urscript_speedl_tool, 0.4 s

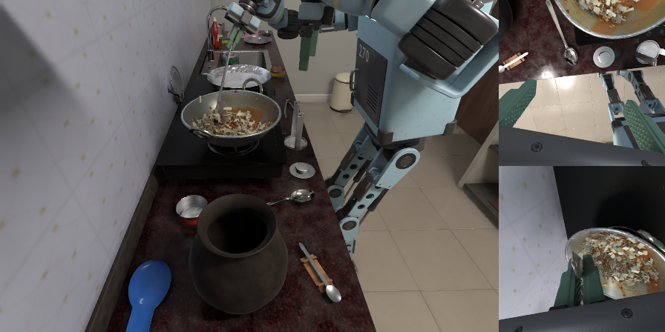R -68 265 1006, -45 79 -42, 82 55 16, 5. L 143 211 692, 0 100 -1, 33 1 94, 108. Base. Camera 1453, -1 62 78, 100 1 0

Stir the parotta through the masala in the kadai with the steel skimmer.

speedl(in_tool([0.000, 0.000, 0.000, 0.00, 0.00, 0.00]), a=5) # right
rq_move(255) # right
speedl(in_tool([0.000, 0.000, 0.000, 0.00, 0.00, 0.00]), a=5) # left
rq_move(5) # left
set_base([0.000, 0.000, 0.000])
